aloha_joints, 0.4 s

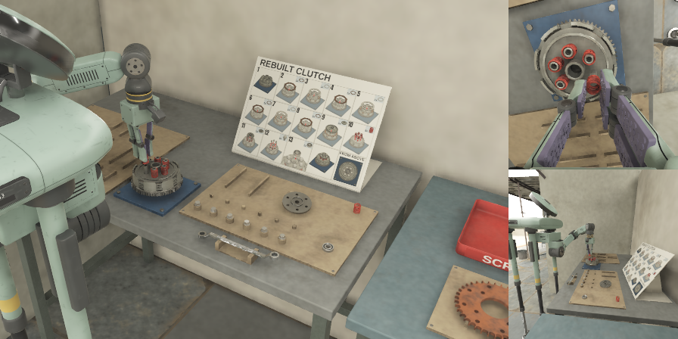R joints -89 108 58 126 56 102 50, 523 107 128, 0 0 -100, -100 9 0, 16. Torso joints 584. Base. Camera -301 -855 856, 68 50 -53, 61 -79 3
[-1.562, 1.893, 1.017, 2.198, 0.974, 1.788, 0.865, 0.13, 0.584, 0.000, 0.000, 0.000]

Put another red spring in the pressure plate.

[-1.561, 1.877, 1.040, 2.219, 0.999, 1.772, 0.859, 0.10, 0.584, 0.000, 0.000, 0.000]
